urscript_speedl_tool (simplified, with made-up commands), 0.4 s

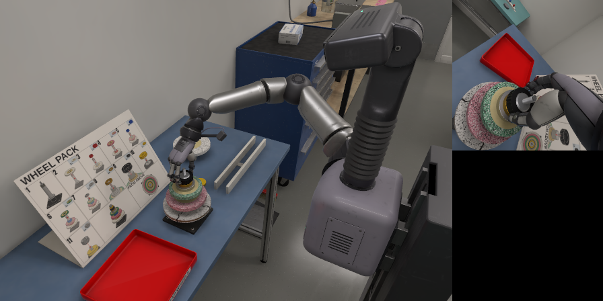R -126 634 745, 0 100 0, -63 0 -78, 43, tips 13 10 105, 20 66 105, 6 66 105, -8 36 47. Base. Camera 806, 0 59 81, 100 0 0

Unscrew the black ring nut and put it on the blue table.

speedl(in_tool([0.000, -0.001, -0.001, -0.01, 0.00, -2.02]), a=5)
rq_move(166)
set_thumb([0.002, 0.006, -0.005])
set_index([0.001, -0.004, -0.001])
set_middle([-0.001, -0.004, -0.001])
set_ring([0.000, 0.000, 0.000])
set_base([0.000, 0.000, 0.000])
